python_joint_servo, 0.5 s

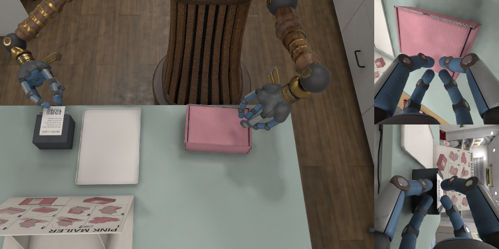R joints -68 -29 105 53 115 -85 -64, 459 -612 916, 81 57 -14, 52 -59 62, 30, tips 0 -25 179, 24 0 179, 0 25 179, -25 0 179. L joints -37 4 38 110 31 -107 -29, 559 80 988, 6 -53 -85, -77 52 -37, 20, tips 0 20 179, 19 0 179, 0 -19 179, -20 0 179. Torso joints 572. Base. Camera 1035 -171 2040, -40 4 -92, 2 100 4
right.servo_j([-1.191, -0.512, 1.839, 0.925, 1.999, -1.489, -1.109])
right.gripper.move(0.030)
right.move_thumb(0.000, -0.025, 0.179)
right.move_index(0.024, 0.000, 0.179)
right.move_middle(0.000, 0.025, 0.179)
right.move_ring(-0.025, 0.000, 0.179)
left.servo_j([-0.653, 0.063, 0.660, 1.924, 0.543, -1.864, -0.499])
left.gripper.move(0.020)
left.move_thumb(0.000, 0.020, 0.179)
left.move_index(0.019, 0.000, 0.179)
left.move_middle(0.000, -0.019, 0.179)
left.move_ring(-0.020, 0.000, 0.179)
torso.move(0.572)
base.move(0.000, 0.000, 0.000)

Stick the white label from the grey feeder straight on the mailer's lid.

right.servo_j([-1.213, -0.513, 1.833, 0.927, 2.011, -1.460, -1.112])
right.gripper.move(0.010)
right.move_thumb(0.000, -0.015, 0.179)
right.move_index(0.014, 0.000, 0.179)
right.move_middle(0.000, 0.015, 0.179)
right.move_ring(-0.016, 0.000, 0.179)
left.servo_j([-0.653, 0.062, 0.660, 1.924, 0.544, -1.863, -0.499])
left.move_ring(-0.019, 0.000, 0.179)
